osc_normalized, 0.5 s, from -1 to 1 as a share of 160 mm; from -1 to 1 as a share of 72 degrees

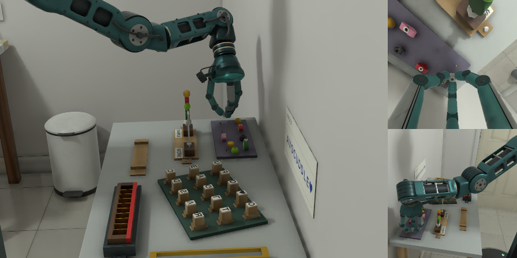R 574 186 45, 0 0 -100, -14 99 0, 12, tips 0 -15 152, 13 7 152, -12 7 152. Base. Camera 387 -1203 601, 6 92 -40, 100 -8 -3

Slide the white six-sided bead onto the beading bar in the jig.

[-0.070, -0.133, 0.230, 0.004, 0.003, 0.212, 1.00, 0.000, 0.000, 0.000, 0.000, 0.000, 0.000, 0.000, 0.000, 0.000, 0.000, 0.000, 0.000]
